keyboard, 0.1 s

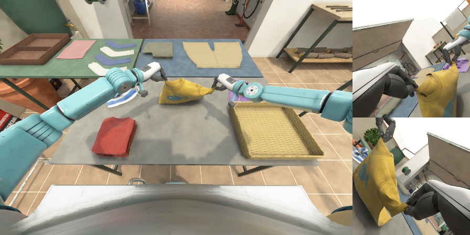R 215 450 511, -23 84 50, -47 -54 69, 0, tips 15 39 124, 22 49 125, 5 48 125. L -61 375 479, 43 82 37, -45 55 -70, 0, tips 14 -53 121, 23 -51 126, 4 -44 124. Base. Head 0 56. Camera 1433, 0 83 56, 100 0 0

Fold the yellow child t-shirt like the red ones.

R> f10 s10 k1 q1 l1 L> f12 s13 k1 e1 j1 thumb 0 1 2
